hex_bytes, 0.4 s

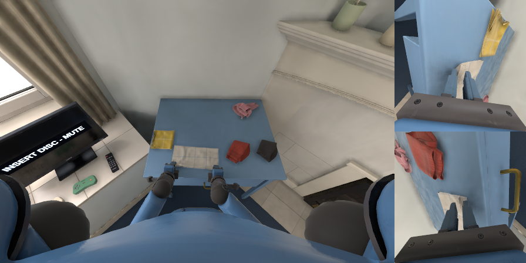R 103 784 275, 5 70 71, -5 72 -70, 16. L -134 784 294, 5 70 71, 5 -71 70, 18. Base. Head 0 56. Camera 987, 0 83 56, 100 0 0

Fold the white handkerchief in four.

7FC7716CE6A07FE7FFC138048966C794D7EC7ECC3A800800800800800
